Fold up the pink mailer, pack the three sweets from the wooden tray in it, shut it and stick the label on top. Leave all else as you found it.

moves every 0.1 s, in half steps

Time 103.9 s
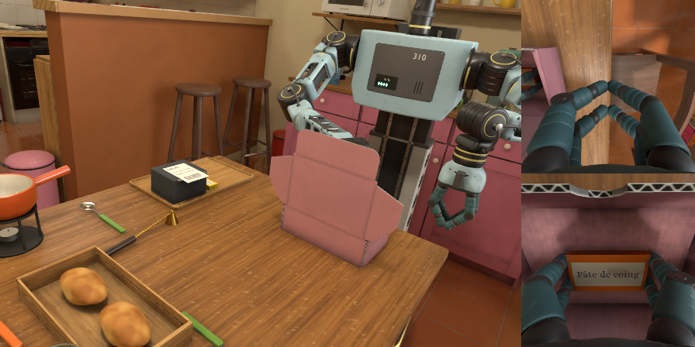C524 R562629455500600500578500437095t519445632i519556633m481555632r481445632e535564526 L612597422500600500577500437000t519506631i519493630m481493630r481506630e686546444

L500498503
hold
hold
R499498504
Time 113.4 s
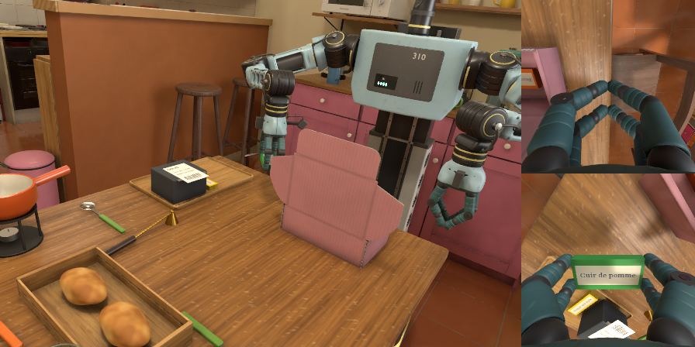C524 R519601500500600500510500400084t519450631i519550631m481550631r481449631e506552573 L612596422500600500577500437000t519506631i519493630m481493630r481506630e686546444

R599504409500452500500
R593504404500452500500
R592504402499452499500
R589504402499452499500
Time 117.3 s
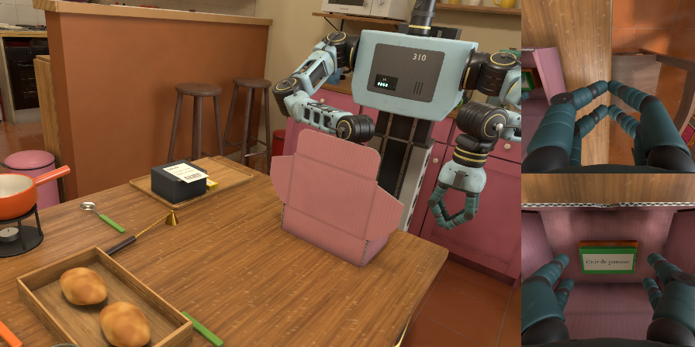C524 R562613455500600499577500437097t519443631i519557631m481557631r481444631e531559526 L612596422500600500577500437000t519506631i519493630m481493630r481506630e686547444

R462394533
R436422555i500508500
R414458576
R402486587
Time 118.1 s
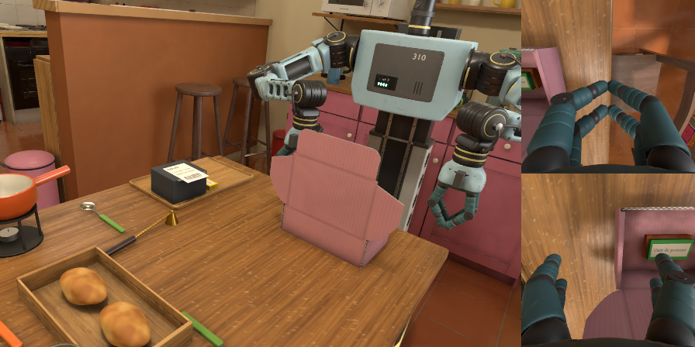C524 R534602479500600499577500436112t519434631i519566631m481566631r481434631e511555550 L612596422500600500577500437000t519506631i519493630m481493630r481506630e686547444

R394508593
R392508588500502500500
R389508583
R386510577
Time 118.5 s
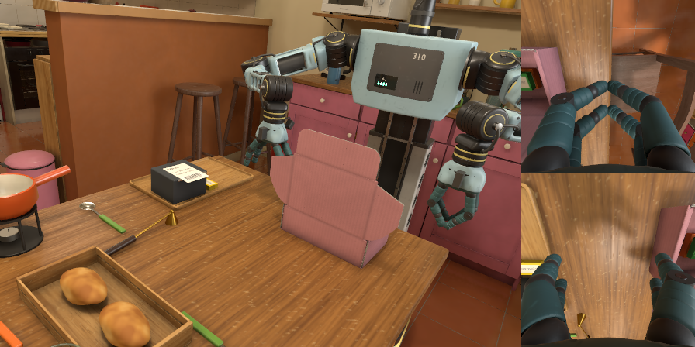C524 R515604493500600499577499436112t519434631i519566631m481566631r481434631e505551568 L612596422500600500577500437000t519506631i519493630m481493630r481506630e686546444

R381512571501502501500
R380512566
R378512565501502501500
R378512565
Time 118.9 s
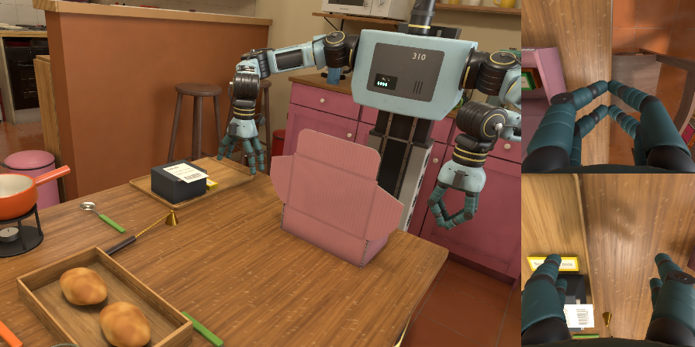C524 R495606504501600500576499435112t519434631i519566631m481566631r481434631e504547579 L612596422500600500577500437000t519506631i519493630m481493630r481506630e686546444

R377512564
R378510562
R380506561500502503500
R400502553
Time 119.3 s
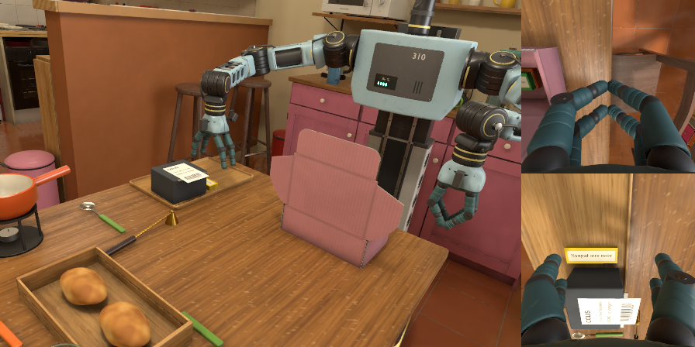C524 R474608514501600500576499435112t519434631i519566631m481566631r481434631e504544584 L612596422500600500577500437000t519506631i519493630m481493630r481506630e686546444

R439500534
hold
R493498505
hold
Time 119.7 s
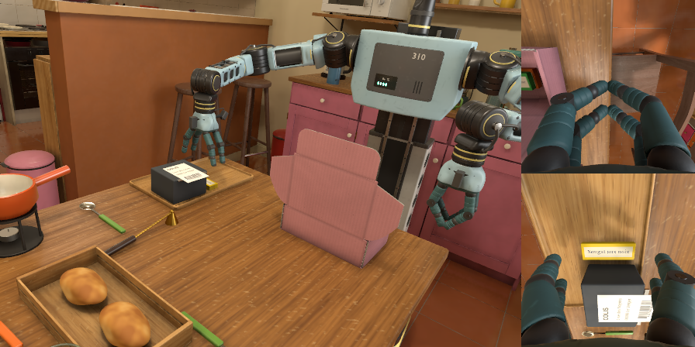C524 R468608517500600500575500434112t519434631i519566631m481566631r481434631e504543585 L612596422500600500577500437000t519506631i519493630m481493630r481506630e686546444

hold
R501526501
R501554501
R501574501e502520483
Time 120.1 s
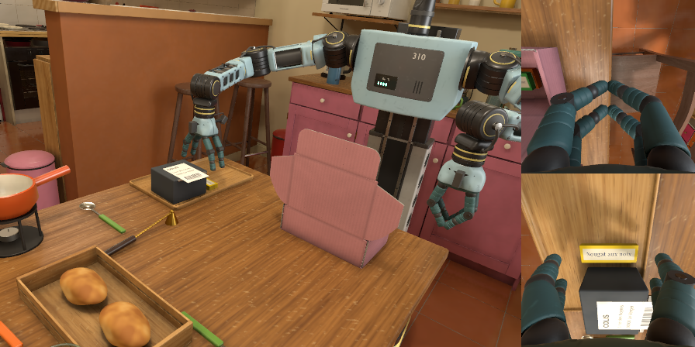C524 R468613517500600500575500434112t519434631i519566631m481566631r481434631e504545584 L612596422500600500577500437000t519506631i519493630m481493630r481506630e686546444

R501578501
R501572501
R503562500
R504540501
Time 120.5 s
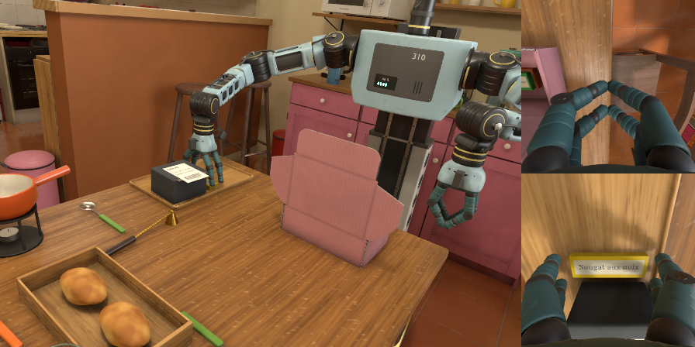C524 R468624517500600500575500434112t519434631i519566631m481566631r481434631e505548581 L612596422500600500577500437000t519506631i519493630m481493630r481506630e686547444

hold
R501504501
Rt500501500i500499500m500498500r500501500
Rt500505501i500493502m500493502r500507502
Rt500502500i500498500m500497500r500502500
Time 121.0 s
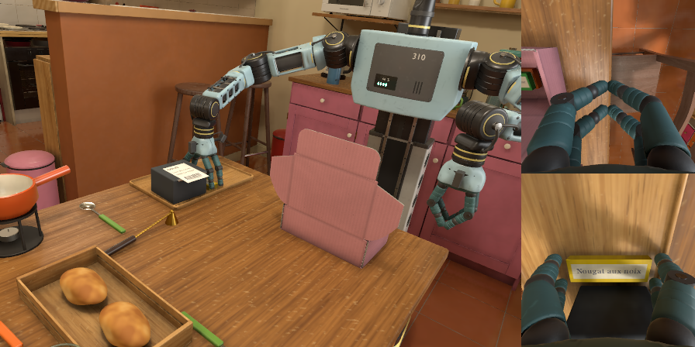C524 R468627517500600500575500434112t519435632i519565631m481565632r481435631e505549581 L612596422500600500577500437000t519506631i519493630m481493630r481506630e686547444

Rt500503501i500495502m500496502r500505502
R501500501t500499499i500502499m500502499r500498499
R501504501t500502500i500496501m500496501r500504501
R501510501t500505501i500490502m500490502r500510502
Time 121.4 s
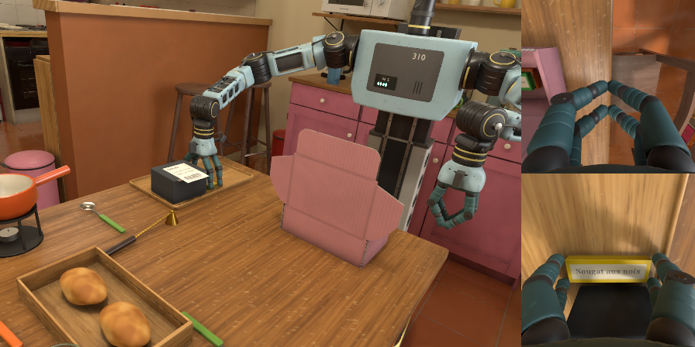C524 R468627517500600500575500434108t519438632i519562632m481562632r481438632e505549581 L612596422500600500577500437000t519506631i519493630m481493630r481506630e686547444

Rt500508502i500485503m500486503r500515503
Rt500508502
Ri500488503
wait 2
Rt500503501i500494502m500494502r500506502
Rt500499500i500500499m500499500r500499500
Rt500497500i500502500m500502500r500497500
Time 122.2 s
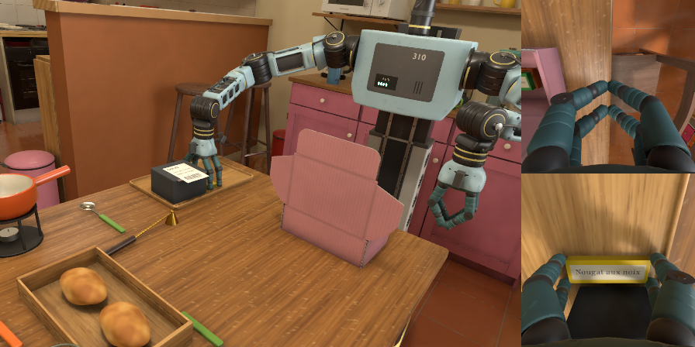C524 R468627517499600500575500434105t519440632i519560632m481560632r481439632e505550581 L612596422500600500577500437000t519506631i519493630m481493630r481506630e686547444

Ri500502500m500502500
hold
hold
hold
R503502503
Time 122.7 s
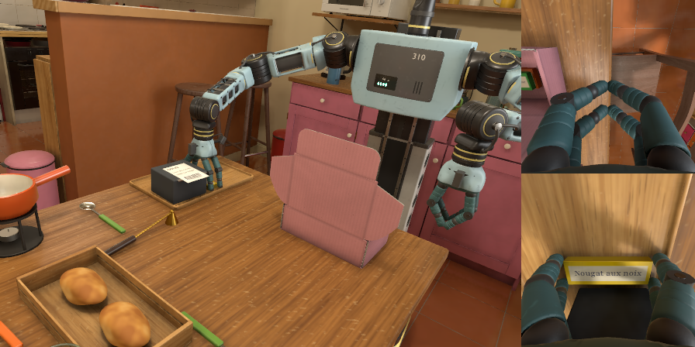C524 R468628517500600500575500434111t519436632i519563632m481563632r481436632e505550581 L612596422500600500577500437000t519506631i519493630m481493630r481506630e686547444

Ri500499501m500499501
hold
R501500501
Rt500503499i500502499m500502499r500498499
Rt500501500i500497500m500497500r500503501
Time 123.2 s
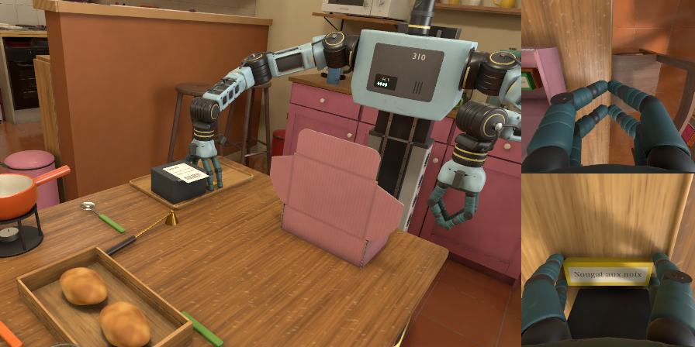C524 R468628517500600500575500434111t519437632i519564632m481564632r481436632e505550581 L612596422500600500577500437000t519506631i519493630m481493630r481506630e686547444

Rt500505501i500491502m500491502r500509502
Rt500507503i500484504m500485504r500515504
Ri500487504
Rr500512503
Ri500489503m500489503
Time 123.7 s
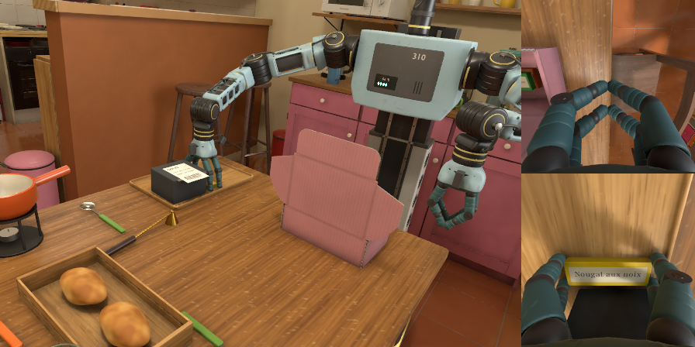C524 R468628517500600500575500434106t519439633i519561633m481561633r481439633e505550581 L612596422500600500577500437000t519506631i519493630m481493630r481506630e686547444

hold
hold
R501480501
R501456501
R501418501
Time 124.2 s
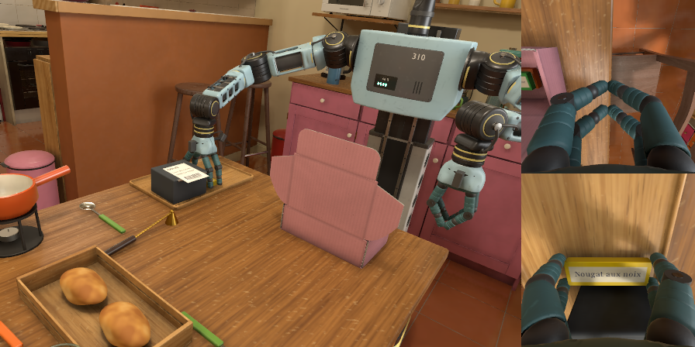C524 R468626517500600500575500434106t519439633i519561633m481561633r481439633e505549581 L612596422500600500577500437000t519506631i519493630m481493630r481506630e686547444

R508392497
R532390486
R562406470
R591438456
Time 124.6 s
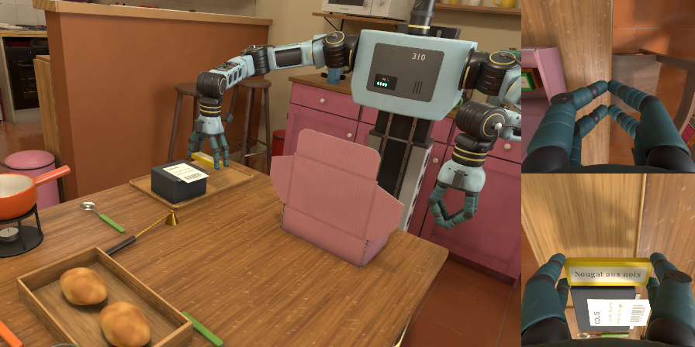C524 R474608514499600500575501434106t519439633i519561633m481561633r481439633e504544585 L612596422500600500577500437000t519506631i519493630m481493630r481506630e686547444

R611464447
R621482442500498497500
R625490441
R626492439e501520452
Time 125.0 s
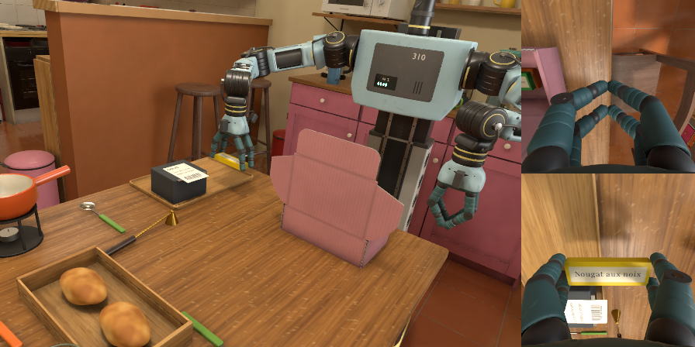C524 R494605505499600500576500435106t519439633i519561633m481561633r481439633e504545582 L612596422500600500577500437000t519506631i519493630m481493630r481506630e686547444

R626494439e502522445
R625494438e506524435
R622494435500498500500
R619496429
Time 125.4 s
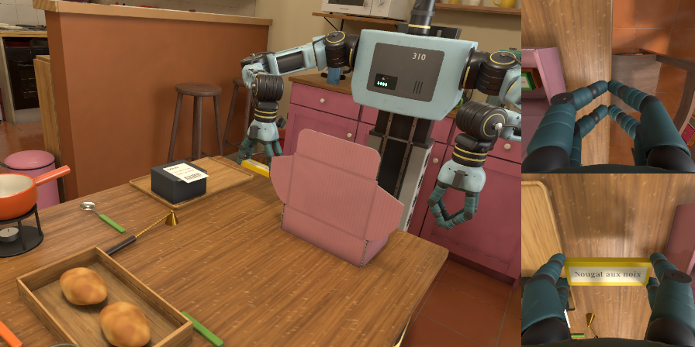C524 R514604494499600500576501435106t519439633i519561633m481561633r481439633e504549572 L612596422500600500577500437000t519506631i519493630m481493630r481506630e686546444

R614496425
R611498420499498499500
R608498417
R607498416499498499500
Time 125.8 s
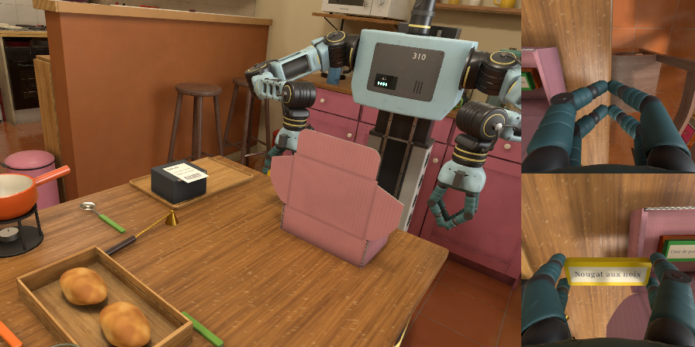C524 R530604482500600500577500436106t519439633i519561633m481561633r481439633e509554555 L612596422500600500577500437000t519506631i519493630m481493630r481506630e686546444

R605496414
R605498414
R607500416
R602508417497498500500
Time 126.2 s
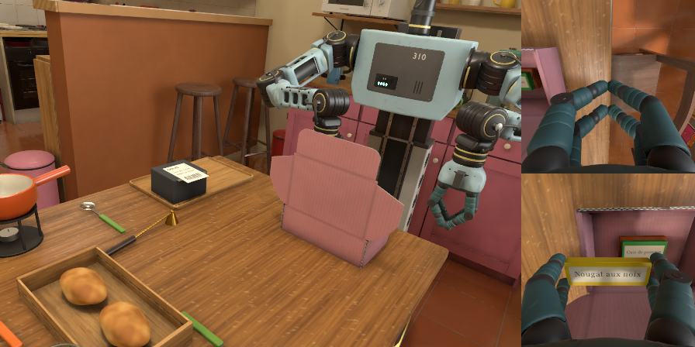C524 R548604467500600501577501436106t519439633i519561633m481561633r481439633e519557538 L612596422500600500577500437000t519506631i519493630m481493630r481506630e686546444

R597522423
R571556443e562508441
R545588465
R519590485
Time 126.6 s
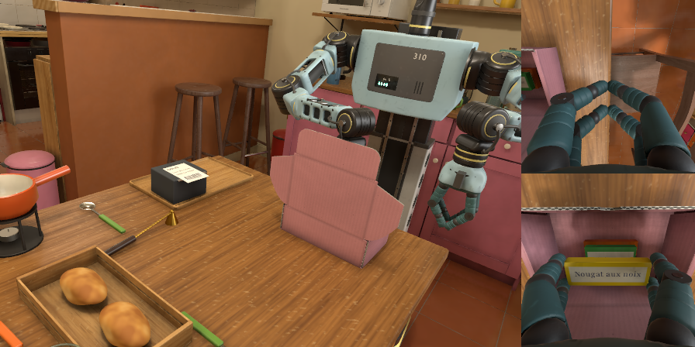C524 R562614456500600500577501437106t519439633i519561633m481561633r481439633e530558526 L613597422500600500577500437000t519506631i519493630m481493630r481506630e686546444

R504572498
R499542504
R499520504
hold
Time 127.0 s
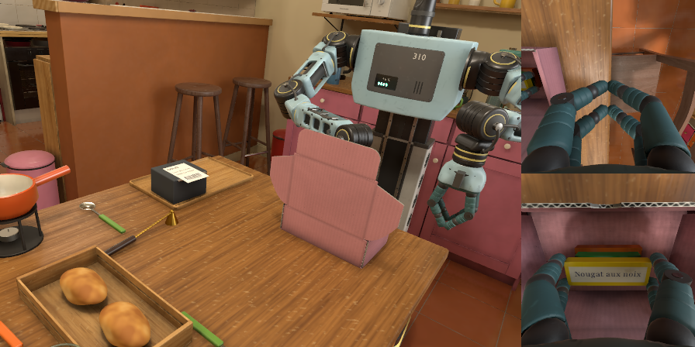C524 R562621456500600500577500437106t519439633i519561633m481561633r481439633e533561526 L612596422500600500577500437000t519506631i519493630m481493630r481506630e686546444

hold
hold
Rt500504501i500492502m500492502r500508502 L486476509500484500500
R497496503t500501501i500497501m500497501r500503501 L474454514500468500500
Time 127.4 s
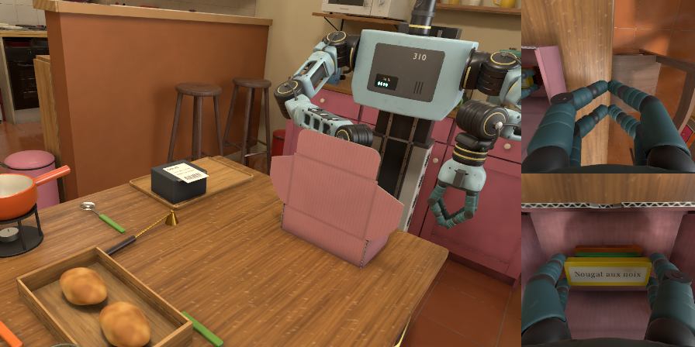C524 R563621456500600500577500437106t519439633i519561633m481561633r481439632e533561527 L611595422500600500580500440000t519506631i519493630m481493630r481506630e685546444

R497474503t500499500i500501500m500501500r500499500 L463436517500456500500
R497448503i500501500 L458432519500452500500
R496412507501502499500i500499500 L458430519500450500500
R488390516501506499500t500502500i500495501m500495501r500506501 L461430519500450500500e454470485
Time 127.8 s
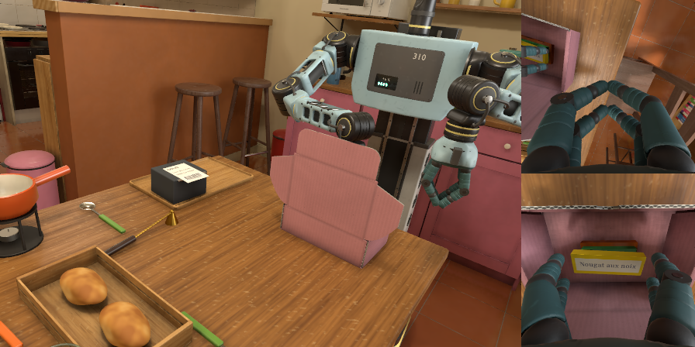C524 R562612456500600500577500436108t519438633i519562633m481562633r481437632e531559526 L605584425500600500593500464000t519506631i519493630m481493630r481506630e679545442

R464404546501514496500t500517503i500473504m500473504r500528504 L461430519500450500500e458454484
R437432575501524493500t500531503i500452500m500451500r500550500 L460430517500452500500e462444485
R417462597502534489500t500499498i500503497m500503497r500498498 L458430519500452500500e458438486
R407478608502538489500t500491496i500515495m500515495r500486495 L457430520500450500500e463438490
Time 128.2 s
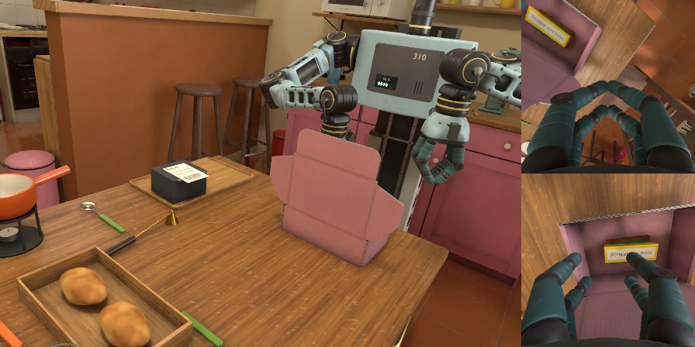C524 R552601467505600499567496426067t519454635i519537636m481537636r481463636e521557535 L598572427500600500600500492000t519506631i519493630m481493630r481506630e672536439

R404486608504540487500t500487495i500517495m500517495r500484495 L458432519500450500500e460440493
R408488603504542487500i500509496m500509496r500491496e461500578 L458434519499450501500e457440496
R420488582502544486500t500503499i500501498m500501498r500500498e458492600 L453442516499452501500e449450500
R432486557502546486500t500505500i500498499m500498499r500503499 L444450517500452500500e439452504
